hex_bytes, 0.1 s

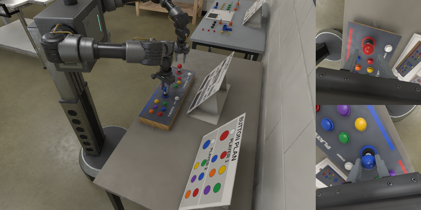R 39 797 944, 0 100 0, -71 0 71, 33. L 150 751 1201, 0 100 0, 93 0 -37, 46. Base. Camera 907, -1 70 71, 100 1 0

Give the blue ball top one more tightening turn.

8077FD8027F7805A9CCA9800800800800800800942800800800
